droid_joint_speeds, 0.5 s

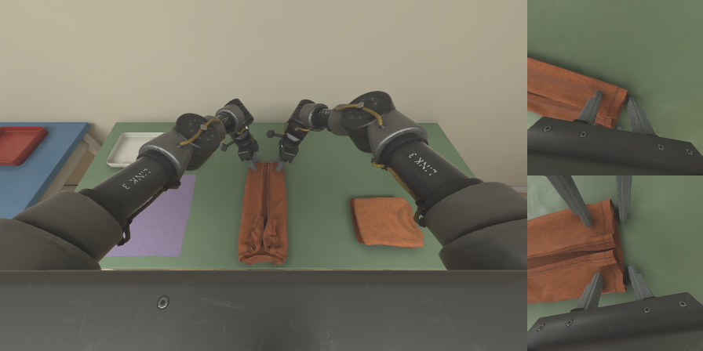R joints 80 -1 -133 43 -37 37 -116, 613 -63 19, -13 32 -94, 99 0 -13, 46. L joints 73 -12 -132 19 -50 47 47, 618 39 19, -15 -30 -94, 99 -8 -13, 46. Torso joints 814. Base. Head 0 57. Camera 120 0 696, 54 0 -84, 0 -100 0

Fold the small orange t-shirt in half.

[0.00, 0.01, 0.01, 0.03, 0.00, -0.03, 0.00, 0.63, 0.03, 0.06, 0.07, 0.15, 0.01, -0.11, 0.03, 0.64, -0.002, 0.000, 0.000, 0.000, 0.00, 0.00]
